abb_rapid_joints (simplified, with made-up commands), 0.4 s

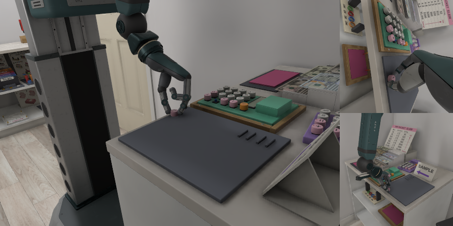R joints -5 60 134 -57 -37, 457 28 804, 23 -34 -91, 83 55 0, 6, tips 15 32 124, 15 61 125, 6 44 73. Torso joints 731. Camera 880 -347 1041, -70 59 -40, 67 74 -7
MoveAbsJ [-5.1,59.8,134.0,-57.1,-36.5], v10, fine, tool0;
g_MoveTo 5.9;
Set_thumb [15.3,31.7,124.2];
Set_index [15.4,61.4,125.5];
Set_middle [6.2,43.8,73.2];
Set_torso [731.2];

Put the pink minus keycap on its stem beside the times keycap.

MoveAbsJ [-8.1,53.4,136.0,-52.7,-36.6], v100, fine, tool0;
g_MoveTo 0.0;
Set_thumb [16.3,42.7,121.3];
Set_index [17.4,52.3,122.6];
Set_middle [6.2,43.9,69.0];
